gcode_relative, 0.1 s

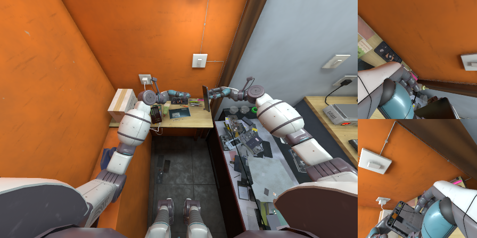R 655 -186 980, -24 97 -11, 85 15 -51, 52, tips 21 25 153, 30 95 154, 6 98 155. L 653 -44 982, -2 -100 -4, -72 -1 69, 66, tips 21 -15 153, 30 -101 155, 6 -101 154. Camera 113 1 1526, 55 1 -83, 1 -100 0

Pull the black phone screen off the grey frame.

T1 G91 G1 X0.1 Y-1.2 Z1.4 A1.1 B2.8 C-2.6 S37.0
T2 G91 G1 X-0.5 Y-14.0 Z-0.8 A-0.5 B0.5 C0.0 S65.5
